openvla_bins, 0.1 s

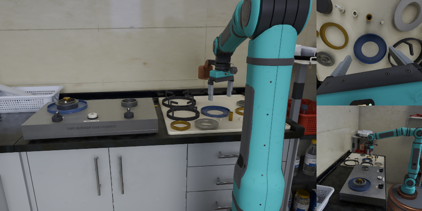R 287 -44 1144, 0 95 30, -84 17 -52, 110. Camera 402, -2 -95 -30

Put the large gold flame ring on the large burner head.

149 133 132 128 126 128 255
